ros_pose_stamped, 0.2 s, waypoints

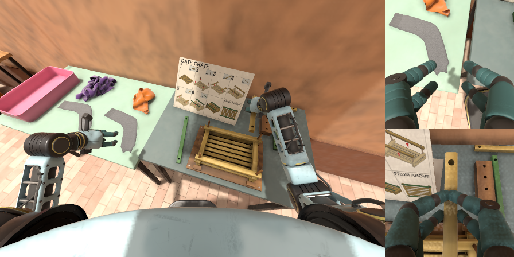R 553 -299 993, 56 -16 -81, -27 -96 0, 0, tips 19 -6 128, 19 4 127, -19 17 131, -19 -15 131. L 401 359 985, 57 -9 -82, -15 -99 0, 38, tips 19 27 131, 19 -27 131, -19 -27 131, -19 27 131. Base. Head 0 57. Camera 122 0 1488, 54 0 -84, 0 -100 0
right_pose: {position: {x: 0.5529, y: -0.2991, z: 0.9935}, orientation: {x: 0.943, y: -0.132, z: 0.302, w: 0.044}}
right_gripper: {position: 0.0000}
right_thumb: {thumb_x: 0.0186, thumb_y: -0.0065, thumb_z: 0.1275}
right_index: {index_x: 0.0186, index_y: 0.0041, index_z: 0.1268}
right_middle: {middle_x: -0.0186, middle_y: 0.0170, middle_z: 0.1311}
right_ring: {ring_x: -0.0186, ring_y: -0.0148, ring_z: 0.1307}
left_pose: {position: {x: 0.4014, y: 0.3587, z: 0.9854}, orientation: {x: 0.951, y: -0.070, z: 0.299, w: 0.023}}
left_gripper: {position: 0.0379}
left_thumb: {thumb_x: 0.0186, thumb_y: 0.0271, thumb_z: 0.1313}
left_index: {index_x: 0.0186, index_y: -0.0270, index_z: 0.1308}
left_middle: {middle_x: -0.0186, middle_y: -0.0271, middle_z: 0.1309}
left_ring: {ring_x: -0.0186, ring_y: 0.0270, ring_z: 0.1309}
base: {forward: 0.0000, left: 0.0000, turn_left: 0.000}
head: {pan: -0.001, tilt: 1.001}

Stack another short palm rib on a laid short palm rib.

right_pose: {position: {x: 0.5129, y: -0.2436, z: 1.0010}, orientation: {x: 0.944, y: -0.132, z: 0.298, w: 0.043}}
right_thumb: {thumb_x: 0.0186, thumb_y: 0.0031, thumb_z: 0.1231}
right_index: {index_x: 0.0186, index_y: -0.0118, index_z: 0.1178}
right_middle: {middle_x: -0.0186, middle_y: -0.0119, middle_z: 0.1161}
right_ring: {ring_x: -0.0186, ring_y: 0.0132, ring_z: 0.1157}
left_pose: {position: {x: 0.4013, y: 0.3589, z: 0.9854}, orientation: {x: 0.951, y: -0.070, z: 0.300, w: 0.023}}
left_gripper: {position: 0.0381}
left_thumb: {thumb_x: 0.0186, thumb_y: 0.0265, thumb_z: 0.1309}
left_index: {index_x: 0.0186, index_y: -0.0275, index_z: 0.1310}
left_middle: {middle_x: -0.0186, middle_y: -0.0276, middle_z: 0.1306}
base: {forward: 0.0000, left: -0.0001, turn_left: 0.000}
